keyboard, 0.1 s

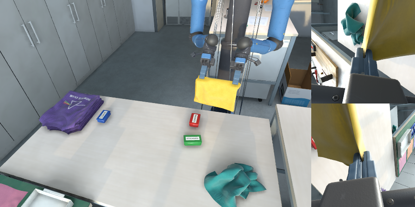R 210 623 979, -32 64 -70, -26 -77 -58, 4. L 372 625 906, -32 64 -70, 26 77 58, 2. Base. Camera 1713, -5 63 78, 100 8 0

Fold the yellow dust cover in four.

R> x4 L> z3 B -11 6 1.7
